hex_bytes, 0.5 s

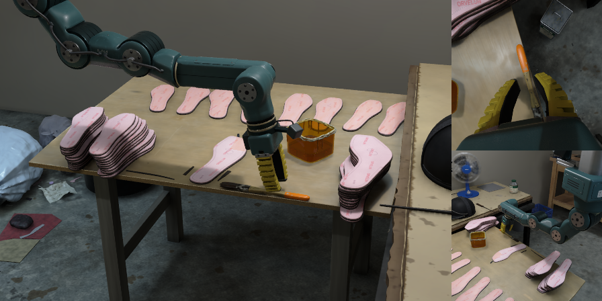R 91 775 1370, 22 97 -8, -36 1 -93, 32. Base. Camera 1404, -1 45 89, 100 3 0

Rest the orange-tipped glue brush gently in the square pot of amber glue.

85E81590980B8087E0AA0800800800
